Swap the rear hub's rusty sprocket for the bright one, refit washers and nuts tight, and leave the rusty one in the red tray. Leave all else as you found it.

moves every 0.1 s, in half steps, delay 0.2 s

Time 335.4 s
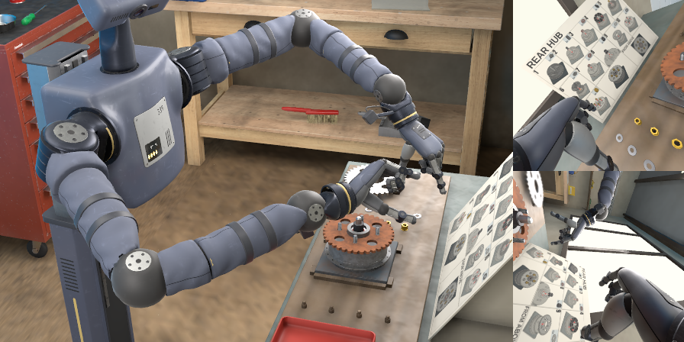C528 R567683559587548499528449581055t515499624i515594625m506544574r490540566l479539559e450677498 L586714627500600500427500568072t515512623i515394623m506456574r490460566l479461559e524647708

R479530563530510576500e545436524
R471524556524512572500e539436525
R468518546519514566500e535440526
R464512539514514559500e528446525 Le500498500
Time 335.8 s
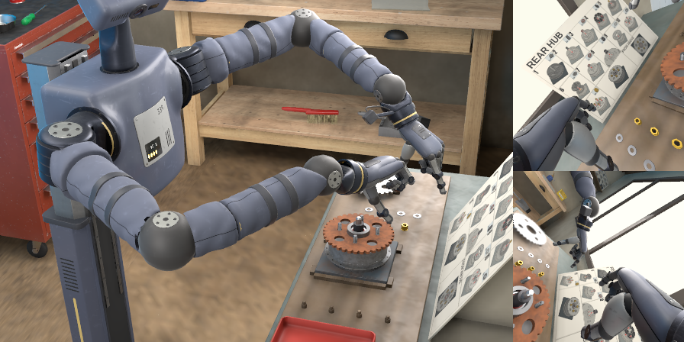C528 R561692574547588512561458567055t515499624i515594625m506544574r490540566l479539559e461663504 L586714627500600500427500568072t515512623i515394623m506456574r490460566l479461559e524647708

R463508531509514553500e520450522
R464506524507514547500e518458521
R469502520504514540500e515462520
R474498515502512532500e511466517
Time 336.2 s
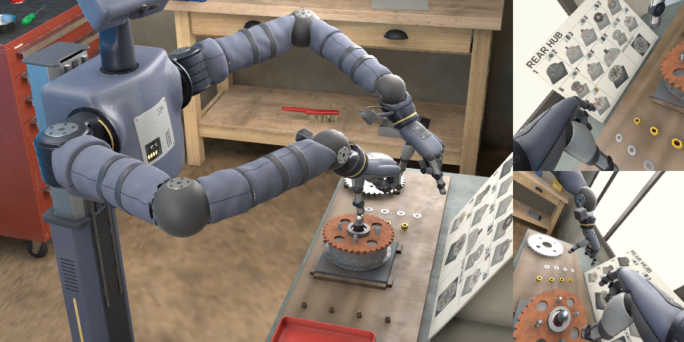C528 R551695581506598517582485555055t515499624i515594625m506544574r490540566l479539559e466652509 L586714627500600500427500568072t515512623i515394623m506456574r490460566l479461559e524647708

R479498511502510525500e508474514
R485498506501508517500e507478512
R491498504500506511500e502488506
R494498502
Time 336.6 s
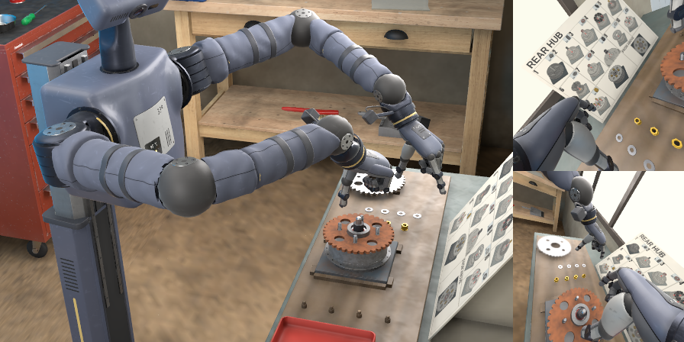C528 R546695584491598518587499548055t515499624i515594625m506544574r490540566l479539559e468646512 L586714627500600500427500568072t515512623i515394623m506456574r490460566l479461559e524647708

hold
hold
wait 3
R500514500 L493500499499498503500t500499500i500504501
R499530498 L485500495495494504500t500491501i500517502
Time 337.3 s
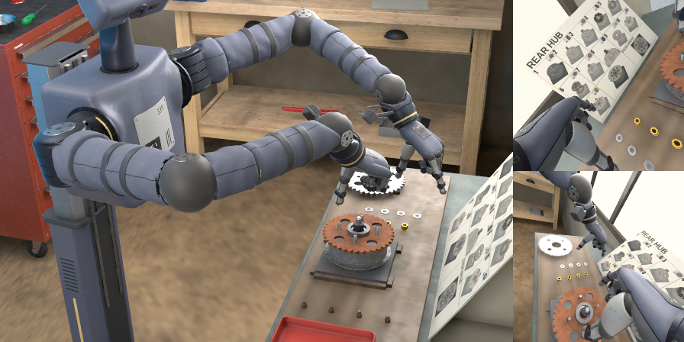C528 R546695584490598519588500548055t515499624i515594625m506544574r490540566l479539559e468645512 L586714627500600500427500568072t515512623i515394623m506456574r490460566l479461559e524647708

R499550498 L473502492492486506500t500487501i500518502
R500562500 L460504489487480510500t500485501i500515501
R498556501 L453504487482472514500t500487500i500512500
R498538501e503514501 L451504488478468516500t500487500i500511500
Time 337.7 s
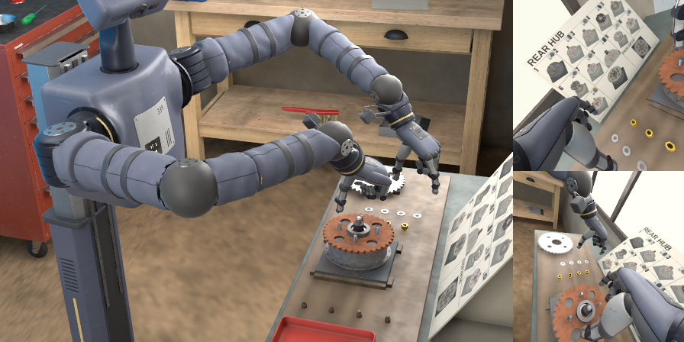C528 R546703584490598519588500548055t515499624i515594625m506544574r490540566l479539559e468651512 L582715626497600495422500563053t515502624i515411626m506456574r490460566l479461559e522647710

R500518500e503502503 L450504489474466515500t500486500i500511500
L450506489471464514500t500488500i500512500
L450506489471464512500t500490500i500513500
L452506490472464510500t500491500i500506500
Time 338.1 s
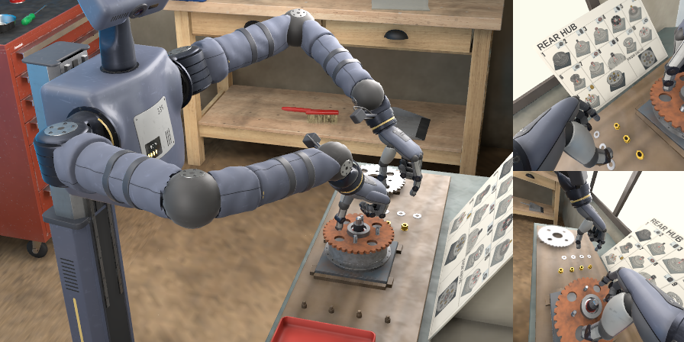C528 R546710584490598519588500548055t515499624i515594625m506544574r490540566l479539559e469653512 L569716622489596473408501539028t515484624i515426626m506456574r490460566l479461559e519650716

L452506490471464508500t500491500i500505500
L452508490470462506500t500500499i500505499
L452508490469462504500t500496499i501510498m500500498r500500499l500500499
L452506490468464502500t500499500i500501500m499500500r500501500l500501500
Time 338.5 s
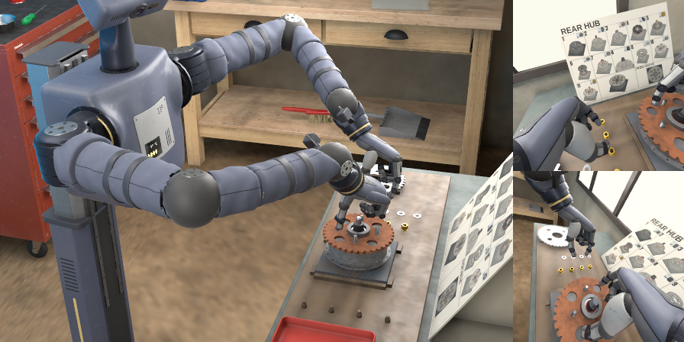C528 R546710584490598519588500548055t515499624i515594625m506544574r490540566l479539559e469653512 L560716619493588453401501516015t515475624i515434626m507456574r490460566l479461559e515656721

L451506488470464500500t501494499i501503499r500500499l500500499
L449508487469464498500t500499501i499496501m500500501r500500501l500500501e507532486
L448508485470464495500t500499500i500500499e517534478
L448508485472466495500t500495499i500505499m500500498r500500499l500500499
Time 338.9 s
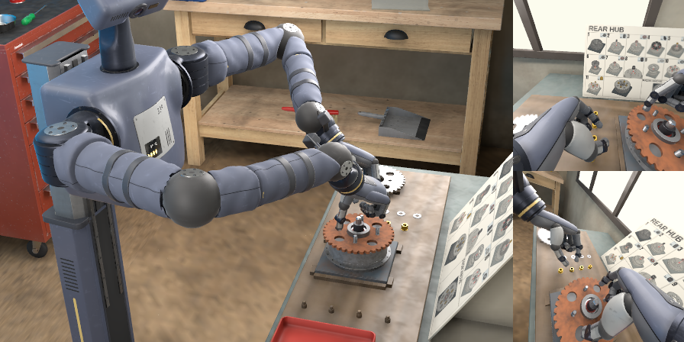C528 R546710584490598519588500548055t515499624i515594625m506544574r490540566l479539559e469653512 L550717616508575435401501488009t515472624i516440625m506456574r490460565l479461559e514663722

L449506482474470494500t500499500i500498500m500501500r500500501l501500500
L454508483477472492500i499496501m500500501r500500501e520568455
L460510482482476493500r500500501e511578454
L464512483484480494500e505576455
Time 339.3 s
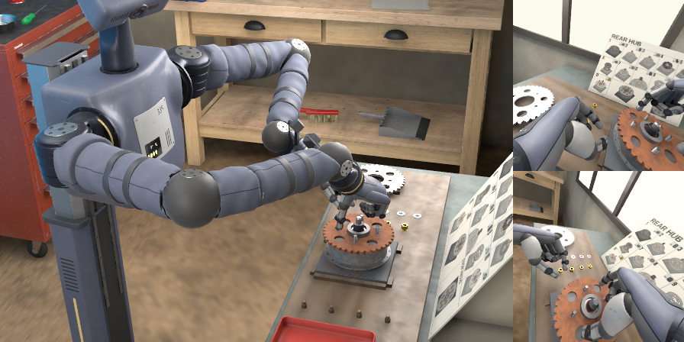C528 R546710584490598519588500548055t515499624i515594625m506544574r490540566l479539559e469653512 L540718613529560425407500465006t515470624i516440624m506457573r490460566l479461559e519675713

L473514481489486494500e503562462
L481514482494492496500e498550468
L493512483e496532480
L500512489e493522490
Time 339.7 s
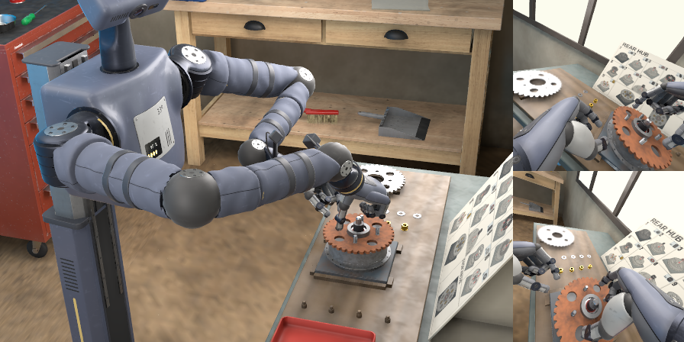C528 R546710584490598519588500548055t515499624i515594625m506544574r490540566l479539559e469653512 L533721608542550424412500452010t515471624i515436625m506456575r490460566l479461559e519688705

L501508493e495516498
L502506495e494512500
hold
hold
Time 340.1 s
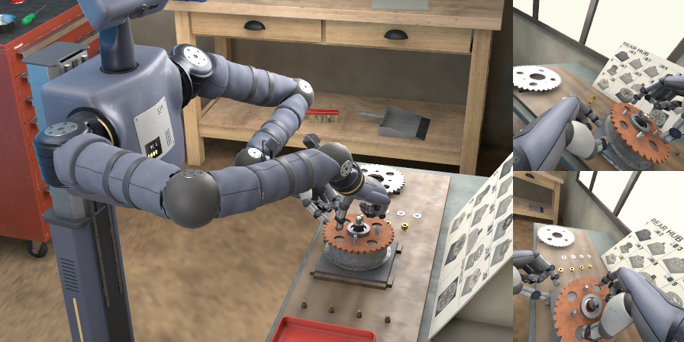C528 R546710584490598519588500548055t515499624i515594625m506544574r490540566l479539559e469653512 L533723606542550424412500452010t515471624i515436625m506456575r490460566l479461559e518692704

hold
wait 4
R500506500 L501500497
R500512500 L503500492e497512497
R500520500 L507500486e493518494
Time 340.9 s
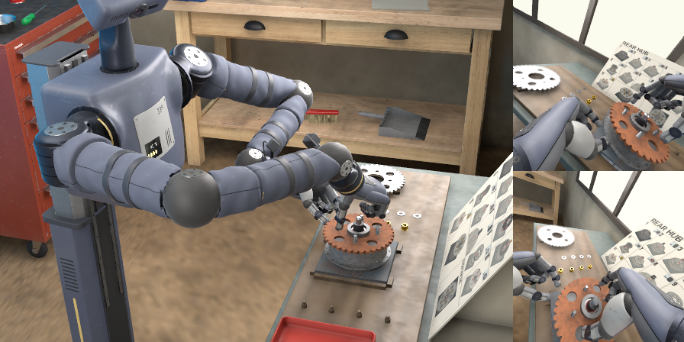C528 R546710584490598519588499548055t515499624i515594625m506544574r490540566l479539559e469653512 L534723606542550424412500452010t515471624i515436625m506456575r490460566l479461559e518692704

R500522500498500501500 L509500485e496516491
R500520500 L511500485e498514490
R500516500 L509498485e498514490
R500512500 L507498486e494514492
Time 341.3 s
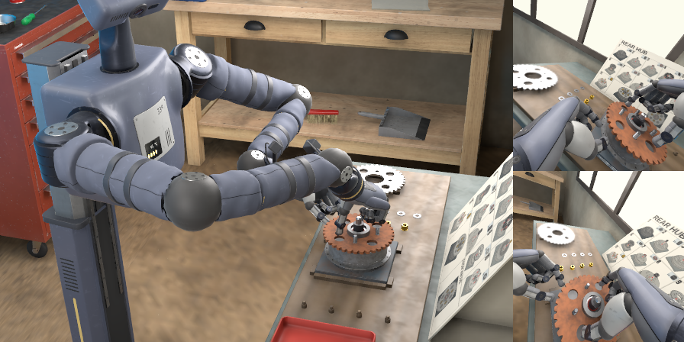C528 R546714584490598518588500548055t515499624i515594625m506544574r490540566l479539559e469655512 L535723603542550424412500452010t515471624i515436625m506456575r490460566l479461559e517696702

R498508501 L504500490e493514494
R499504503 L502496495e493512499
L500492500e493510503
R500500500 L500488500e494508502
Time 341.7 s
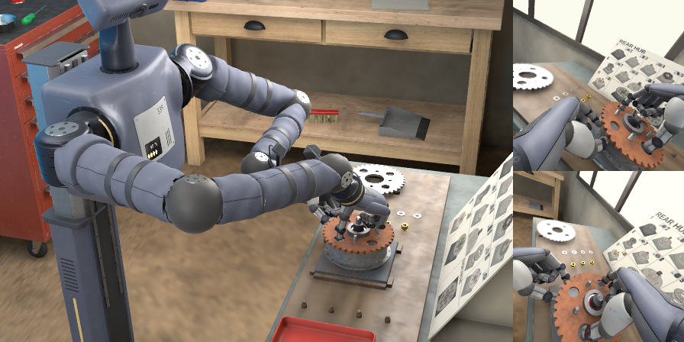C528 R546716584490598518588500548055t515499624i515594625m506544574r490540566l479539559e469656512 L537723601542550424412500452010t515471624i515436625m506456575r490460566l479461559e516699701

L500486500e494506502
L499482498e496506500
L499482498e496506502
L498486501t501499500e494510500
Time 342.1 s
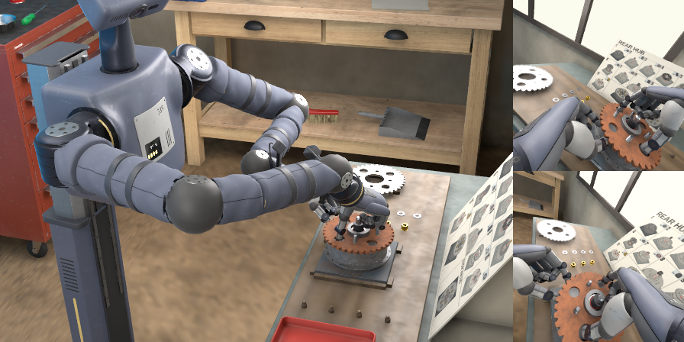C528 R546716584490598518588500548055t515499624i515594625m506544574r490540566l479539559e469656512 L537720601542550424412500452010t514471624i515436625m506456575r490460566l479461559e515700701

L500488500e492510501
hold
hold
Lt502499500
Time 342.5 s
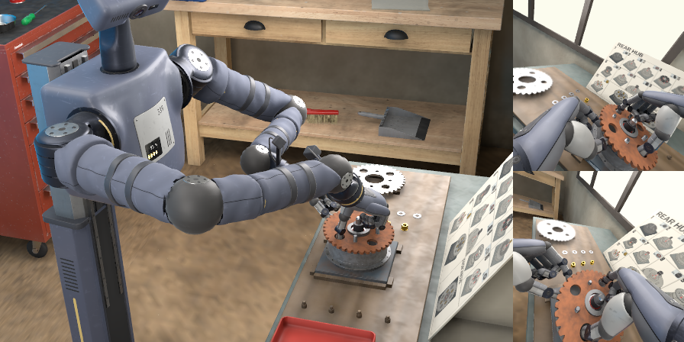C528 R546716584490598518588500548055t515499624i515594625m506544574r490540566l479539559e469656512 L537718601542550424412500452010t514471624i515436625m506456575r490460566l479461559e513702701

hold
Rt500505500i500495500 Lt503499500
Rt500512500i500488500
Rt500510501i500490501m500500499
Rt500521499i501479499m500500497r500500497l500501498 Lt503499501
Rt502534496i503466496l501500497
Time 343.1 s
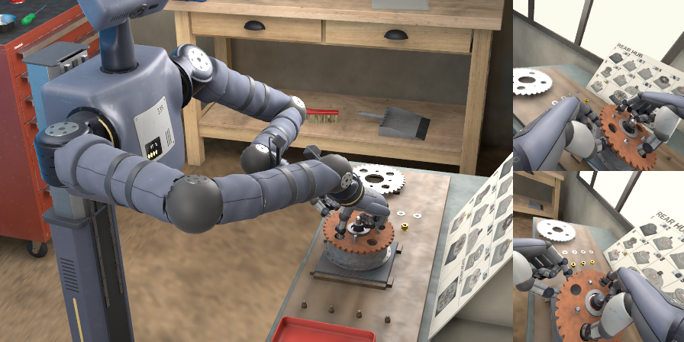C528 R546716584490598518588500548047t515504624i515589625m506544574r490540566l479539559e469656512 L537718601542550424412500452010t514471624i515436625m506456575r490460566l479461559e513702701

Rt502537494i503463494m500500497r500500497l501500497
Rt502538493i503462493m500500497r500500497l501501498 Lt503499500
Rm500500497r500500497l501500498
Rm500500497l500500498 Lt504499499
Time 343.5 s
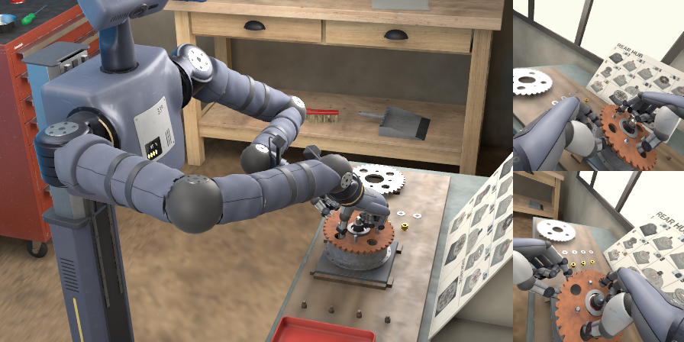C528 R546716584490598518588500548045t515506625i515588625m506544571r490540563l479539556e469656512 L537718601542550424412500452010t514471625i515436625m506456575r490460566l479461559e513702701

Rm500500497r500500497l500500498
hold
Rm500500497r500501497l500501498
Li500500501
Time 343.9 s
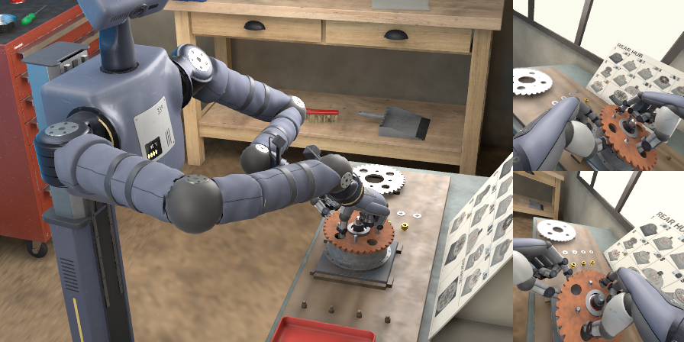C528 R546716584490598518588500548045t515506624i514588625m507544566r490540558l479540553e469656512 L537718601542550424412500452010t515471624i515436625m506456575r490460566l479461559e513702701

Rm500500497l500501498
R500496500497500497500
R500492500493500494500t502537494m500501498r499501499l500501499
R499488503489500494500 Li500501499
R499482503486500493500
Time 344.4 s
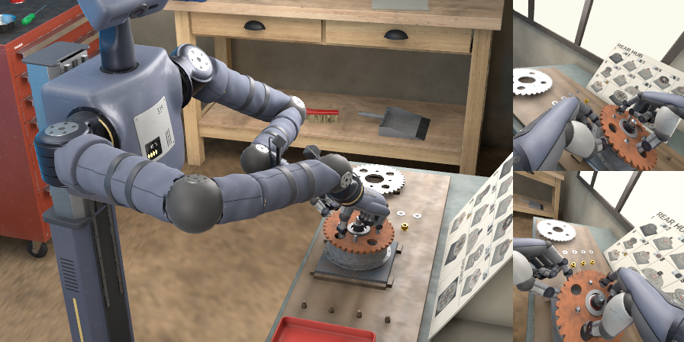C528 R546716584492598515588500548045t515506624i514588625m507544563r490541557l478541551e469654513 L537718601542550424412500452010t516471624i515435626m506456575r490460566l479461559e513702701

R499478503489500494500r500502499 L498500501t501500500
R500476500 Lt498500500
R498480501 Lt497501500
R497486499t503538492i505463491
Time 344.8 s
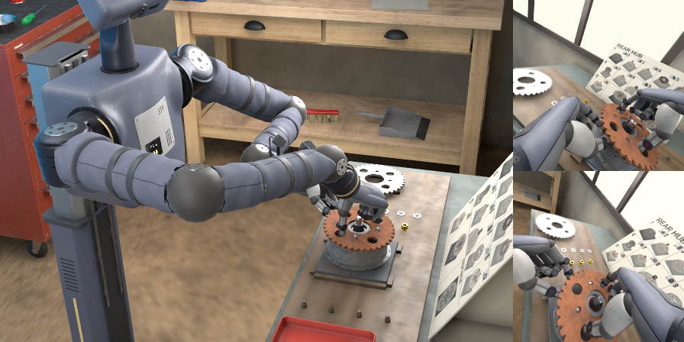C528 R546714584495600508588500548045t515506624i514588625m507545563r490543556l478542551e470650514 L537717601542550424412500452009t518470624i515437625m506456575r490460566l479461559e513702701

R498498501t499478502i498527504m500499509r500498507l501498506
Rt499470503i498532503 Li500499500
Rt499466503i498534503m500500507r500498506
R499502498t499488501i499508500m500500505
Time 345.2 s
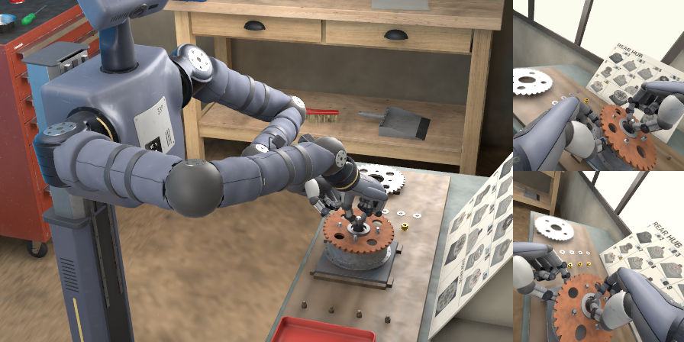C528 R546711584495600508588500548026t515520624i516577625m507543569r490541561l479540556e470649514 L537718601542550424412500452010t514471624i515436625m506456575r490460566l479461559e513702701

Rt500501500i500496500r500500502l500500502 Lt502500500
R500500500t500506500i500493500r500500502 L500500500
Rt500505500i500496500r500500502l500500502
Rt500499500i500502500r500500502
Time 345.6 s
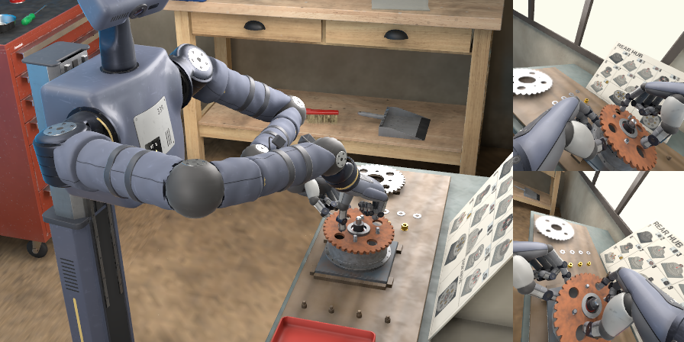C528 R546711584495600508588500548041t515508624i515585625m507543574r490541564l479539558e470649514 L537718601542550424412500452010t514471624i515436625m506456575r490460566l479461559e513702701

Rt500489500i500511500
Ri500512500 Lt502499500
Ri500508500
Rr500499500 Lt502499501
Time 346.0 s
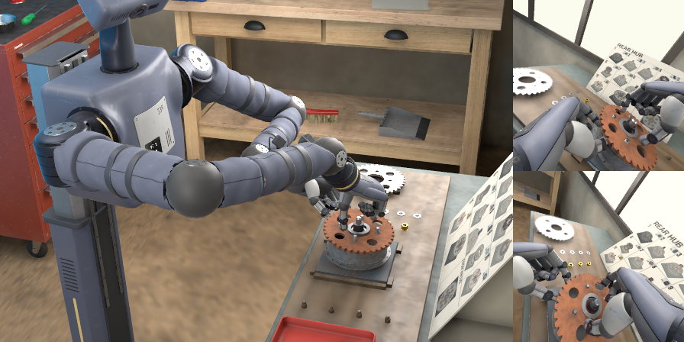C528 R546711584495600508588500548047t515504624i515590625m507543574r490541566l478539559e470649514 L537718601542550424412500452010t514471624i515436625m506456575r490460566l479461559e513702701

hold
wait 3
Lt502500499
hold
R500500500500498500500
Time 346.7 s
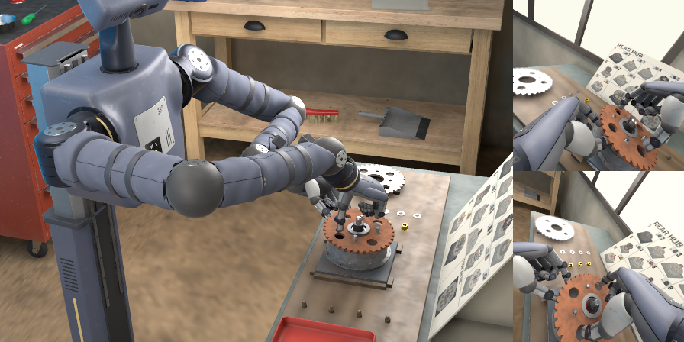C528 R546711584495600508588500548055t515499624i515595625m507543574r490540566l478539559e470649514 L537718601542550424412500452010t515471625i515435625m506456575r490460566l479461559e513702702

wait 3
Lt502499500
hold
hold
R497502499 Li500501500
R499504498503500501500
R499510498508500503500
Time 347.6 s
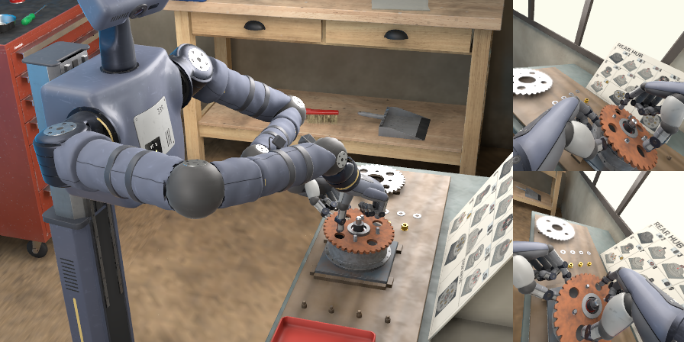C528 R546711584495600508587500549055t515499624i515595625m507543574r490540566l478539559e470649514 L537718601542550424412500452010t515471624i515436625m506456575r490460566l479461559e513702701

R501516497510500504500
R500518496511500506500
R501516497511500506500
R499514498
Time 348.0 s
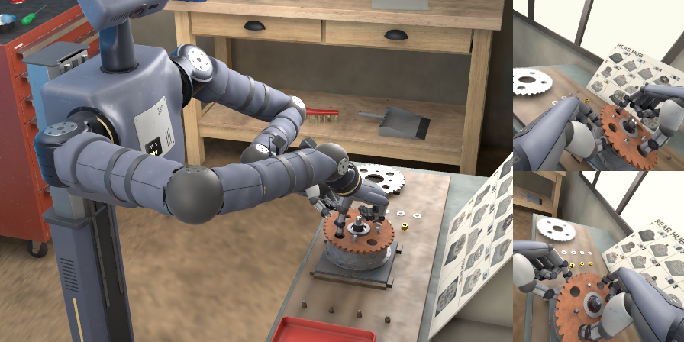C528 R546714584493599513587500549055t515499624i515595625m507543574r490540566l478539559e469654513 L537718601542550424412500452010t515471624i515436625m506456575r490460566l479461559e513702701

R500508500503500501500
R498504501503500501500 Lt502500501
hold
hold
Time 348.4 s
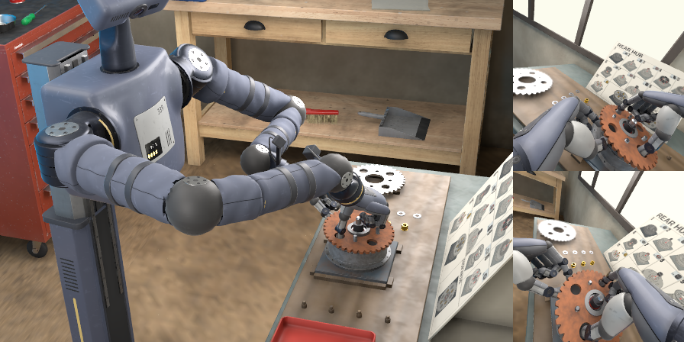C528 R546716584490598518587500549055t515499624i515595625m507543574r490540566l478539559e469657512 L537718601542550424412500452010t515471624i515436625m506456575r490460566l479461559e513702702

R500498500 Lt502499500
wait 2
Rt500509500i500491500 Lt502499499
Rt500504501i500496501
Rt501515501i501485501m500500498r500501498l500500499
